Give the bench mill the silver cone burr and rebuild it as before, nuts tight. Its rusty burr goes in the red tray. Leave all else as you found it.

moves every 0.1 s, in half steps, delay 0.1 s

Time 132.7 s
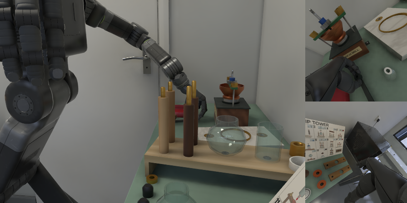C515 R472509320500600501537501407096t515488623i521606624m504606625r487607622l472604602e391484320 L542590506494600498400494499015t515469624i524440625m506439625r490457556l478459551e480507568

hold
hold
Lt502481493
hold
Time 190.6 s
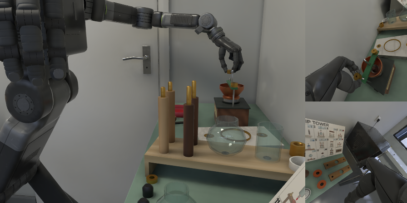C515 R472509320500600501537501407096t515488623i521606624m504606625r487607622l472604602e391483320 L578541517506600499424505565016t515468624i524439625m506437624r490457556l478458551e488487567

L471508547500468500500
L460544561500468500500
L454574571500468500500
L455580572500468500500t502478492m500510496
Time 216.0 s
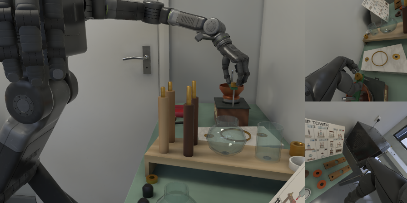C515 R472509320500600501537501407096t515488623i521606624m504606625r487607622l472604602e391483320 L574549486505600498455504589032t515476624i524430625m506430625r490460566l479461559e500486553

L499498503499578498500
L500500500499576498500i500502500m500502500
L500498500500556500500t500494501i500505500m500505500
L500498500500532500500t500491501m500505500
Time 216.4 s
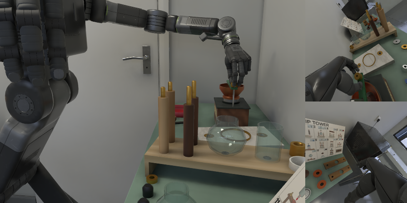C515 R472509320500600501537501407096t515488623i521606624m504606625r487607622l472604602e391483320 L574549486504600494500506600029t515476624i524432625m506432625r490460566l479461559e505493542

L499498503t500496500i500505500m500505500
Lt500495500i500505500m500505500
Lt500494498i500503499m500503499
L499498503500498500500t501484495i499507498m500507497r500499498l500500498
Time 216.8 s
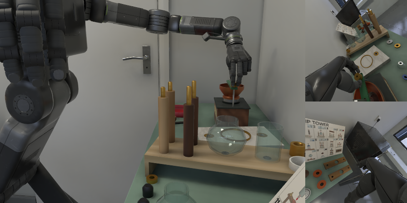C515 R472509320500600501537501407096t515488623i521606624m504606625r487607622l472604602e391483320 L574549486504600495505505600019t515470625i524437626m506436626r490460566l479461559e506493540

L499498503500478500500t502477491i498510496m500511494r500500497
L498498501500452500500t502479492m500511495l500500497
L498496501500432500500t502480493r500500497e468484568
L498496501500424500500t502482494i499509497m499509496r500500497l501500498e474458561
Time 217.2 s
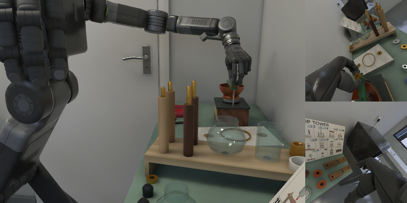C515 R472509320500600501537501407096t515488623i521606624m504606625r487607622l472604602e391483320 L574549486505600496480505598016t515468624i524437625m506437625r491460562l479460557e502492548

L498496501500422500500l501499498e479432550
L498498501499424498500r500500497l501499498
L498498501497432499500
L497496499498438501500t502479492i498510497m500511496r499499497l500500498e501442502
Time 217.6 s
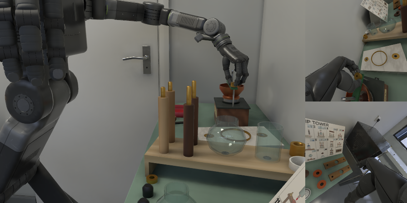C515 R472509320500600501537501407096t515488623i521606624m504606625r487607622l472604602e391483320 L573549486507600499437505578015t515468624i524438625m505437625r491460559l479460554e499481555

L498498501498440501500t503476491i497511496l499500498
L497498499500438500500t502482494i498509498m500509497
L499498498500432500500t502484495r500499498l500499498
L500498500500426500500
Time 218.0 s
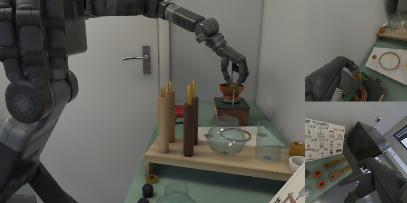C515 R472509320500600501537501407096t515488623i521606624m504606625r487607622l472604602e391483320 L573549486506600501412505547015t515467624i524437625m505437625r490459557l478459552e500475553

L500498500500418500500t503482494i498510497m500510496r500499499e519506469
L500498500500402500500r500498499
L502498499500386500500t502485495i498508497m500508497e540508421
L502498499500376500500t502484495i498509497m500509497
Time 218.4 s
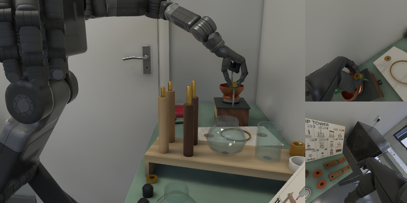C515 R472509320500600501537501407096t515488623i521606624m504606625r487607622l472604602e391483320 L573549486505600504401505488015t515468624i524437625m505437625r490457556l478459551e505476544

L503498501500374500500e542514387
L501498502500372500500m500508497
L501498502501376502500
L499500503501394502500
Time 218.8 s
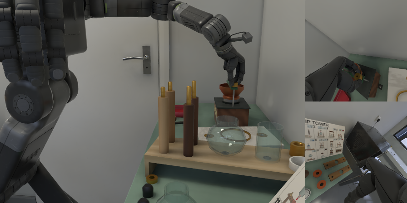C515 R472509319500600501537501407096t515488623i521606624m504606625r487607622l472604602e391483320 L574549485501600506441505419016t515468624i524438625m505438625r490457555l478459551e512481523

L499500503501418502500t501489497i499505499m500505498
L497500504500450500500t500497499i500501499m500501499e503510445
L497500504500476500500t500501500i500499500m500499500
Lt500502500i500499500m500499500
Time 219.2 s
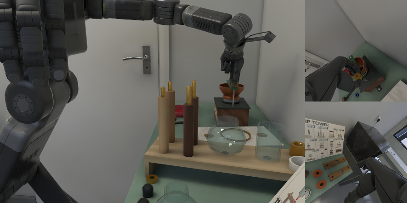C515 R472509319500600501537501407096t515488623i521606624m504606625r487607622l472604602e391483320 L574549485498600506477505403018t515469624i524437625m505437625r490457555l478459551e513484511

Lt500502500i500498500m500498500
Lt500502500i500497500m500497500
Lt500506500i500494500m500494500r500501502l500501501
Lt500505500r500502504l500501503
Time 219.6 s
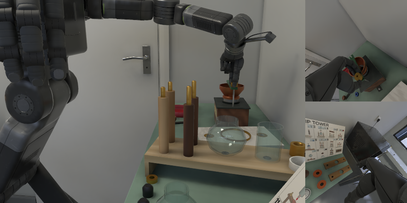C515 R472509320500600501537501407096t515488623i521606624m504606625r487607622l472604602e391483320 L574549485497600506477505403024t515473624i524433625m505433625r490457556l478459551e513484511

L498498501498518501500i500497500m501497500r500502507l500501503
L498498501498544501500r500500505l501501505
L499496503499576498500r500501503l500501503
L497496504499602498500r500500502l500500503e485468604
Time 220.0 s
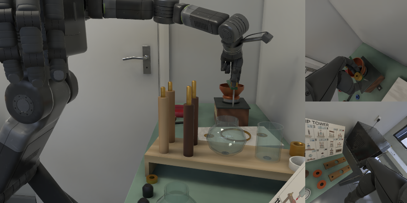C515 R472509319500600501537501407096t515488623i521606624m504606625r487607622l472604602e391483320 L574549485499600506454505412031t515476624i524430625m506430625r490459562l479460556e513482518

L497496504499618498500r500500502l500500502
L495498504500624500500r500500502e467472617
L495498504500626500500r500500502l500500502
L497498504498626501500e459484599
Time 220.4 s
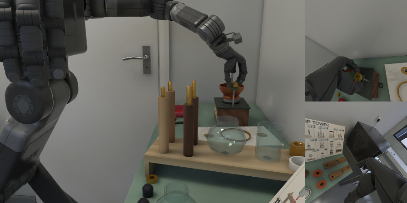C515 R472509320500600501537501407096t515488623i521606624m504606625r487607622l472604602e391483320 L573549486503600506405505470031t515476624i524430625m506430625r490459564l478460558e507477540

L499498503497614499500r500501502l501500501
L499498503497598499500l501501501e471482556
L499498503497584499500
L502498504500574500500
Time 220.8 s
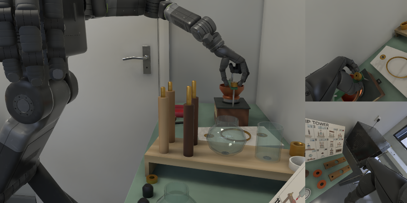C515 R472509320500600501537501407096t515488623i521606624m504606625r487607622l472604602e391483320 L573549486506600502407504536031t515476624i524430625m506430625r490460566l479461560e501474551

L504498505500566500500
L504496503499560498500
L502498504499556498500
L502498504500558500500e494552507
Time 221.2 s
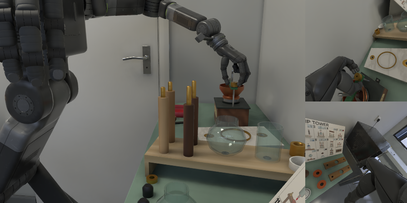C515 R472509320500600501537501407096t515488623i521606624m504606625r487607622l472604602e391483320 L573549486506600500429505570031t515476624i524430625m506430625r490460566l479461560e500475553

L502498504500566500500e497574499
L502500504500572500500e503584483
L499500503500578500500e511578464
L498498501497578499500
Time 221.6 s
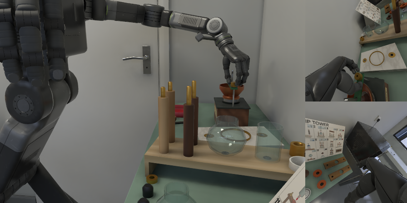C515 R472509320500600501537501407096t515488623i521606624m504606625r487607622l472604602e391483320 L574549486505600497466504594031t515476624i524430625m506430625r490460566l479461560e501489551

L498500501497576499500t500498500i500501500m500502500
L500498500499556498500t500495500i500505500m500505500
L500498500500532500500m500505500
Lt500495500i500505500m500505500
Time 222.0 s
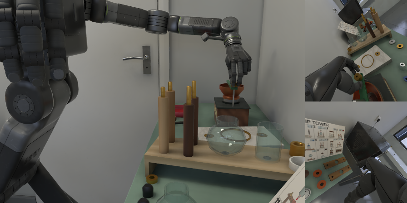C515 R472509319500600501537501407096t515488623i521606624m504606625r487607622l472604602e391483320 L574549486504600494504506600024t515473624i524434625m506434625r490460566l479461560e505493540

Lt500496500i500505500m500505500
Lt500496500
L499498503502498499500t500495498i499502499m500503498r500499499l500500499
L499498503502478499500t501487496i499505498m499506497r500500497l500500498
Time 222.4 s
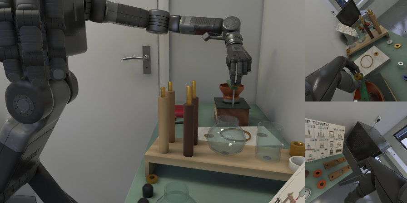C515 R472509320500600501537501407096t515488623i521606624m504606625r487607622l472604602e391483320 L574549486504600494505505600019t515471625i524437626m506437626r490460566l479461560e506493540

L499498503500452500500t502483494i498507497m499508496l501500497
L499498503500432500500t502481494i499508498m499509497r500500497e466480569
L498496501499424498500i498509497m500508496r500500497l501499497e471454565
L498496501500422500500e479432550
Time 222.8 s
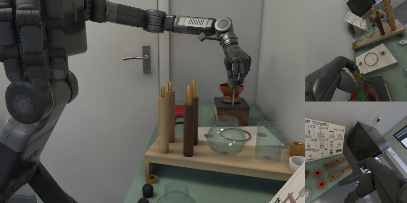C515 R472509320500600501537501407096t515488623i521606624m504606625r487607622l472604602e391483320 L574549486505600497467504594016t516469624i524437625m506438625r491460563l479461557e501490550

L498498501498426501500i498510497m500509496r500500497l500500498
L498498501498432501500t502480493i498511497m500510496r500500497l500500498
L498498501500438500500t502477492i498513496m500511496l500500498e499440503
L498498501500440500500t502475490i498514495m500513495r499499497l500499498
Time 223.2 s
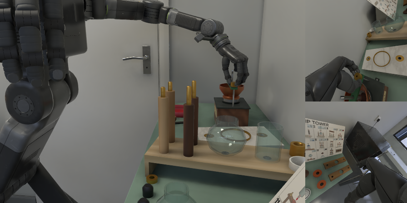C515 R472509320500600501537501407096t515488623i521606624m504606625r487607622l472604602e391483320 L573549486506600500430505571016t515468624i523437625m506438625r491460559l479460554e500479554

L497498499500438500500l500499498
L497498499498430501500t502477491i498513495m499513494
L497498499498426501500t502478492i498512496m499512495r500499499l500499499
L500498500500418500500t502480493m499511495l500499499e519508469
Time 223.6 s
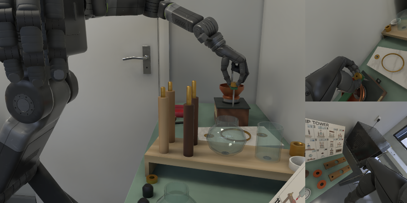C515 R472509320500600501537501407096t515488623i521606624m504606625r487607622l472604602e391483320 L573549486506600502406505535016t515468624i524437625m506438625r490459557l479459552e501475552

L500498500500404500500t502481493i498511496r500499499
L500498500500388500500t502482494i498511497m500510496r500499499e540506421
L500498500500376500500t501486496i498509498m500508497
L501498502500372500500t502484494i498510497m500509496r500498499
